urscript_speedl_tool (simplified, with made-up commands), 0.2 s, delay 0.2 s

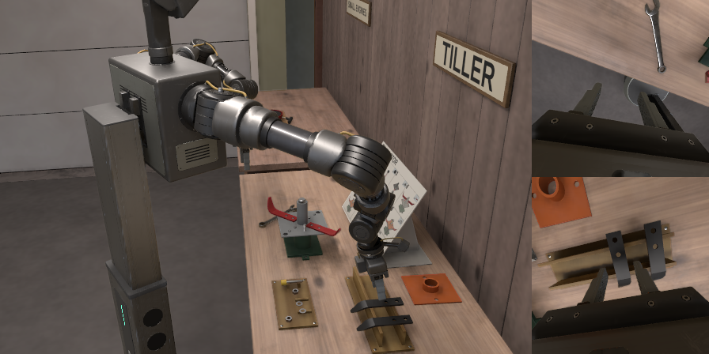R 272 881 1159, 21 98 1, 8 0 -100, 46. L -110 786 1838, 0 100 0, 22 0 -98, 64. Base. Camera 1808, -2 42 91, 100 4 0

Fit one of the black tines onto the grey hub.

right: speedl(in_tool([0.000, 0.000, 0.000, 0.00, 0.00, 0.00]), a=5)
right: rq_move(147)
left: speedl(in_tool([0.000, 0.000, 0.000, 0.00, 0.00, 0.00]), a=5)
left: rq_move(106)
set_base([0.000, 0.000, 0.00])
